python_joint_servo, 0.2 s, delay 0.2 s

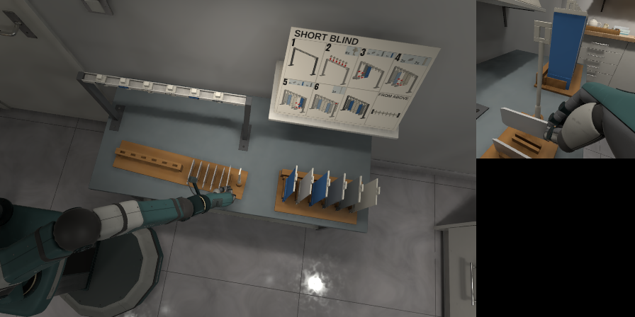R joints -31 57 94 -19 47, 620 383 90, 5 54 -84, 100 -7 1, 0, tips 15 40 123, 21 51 126, 3 52 125. Torso joints 658. Base. Camera 682 165 1316, -3 27 -96, 99 14 1
arm.servo_j([-0.548, 0.991, 1.635, -0.326, 0.813])
arm.gripper.move(0.000)
arm.move_thumb(0.015, 0.040, 0.123)
arm.move_index(0.021, 0.051, 0.126)
arm.move_middle(0.003, 0.052, 0.125)
torso.move(0.658)
base.move(0.000, 0.000, 0.000)

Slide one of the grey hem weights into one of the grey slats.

arm.servo_j([-0.549, 0.948, 1.650, -0.291, 0.815])
arm.move_thumb(0.022, 0.081, 0.097)
arm.move_index(0.018, 0.022, 0.108)
arm.move_middle(0.005, 0.038, 0.117)
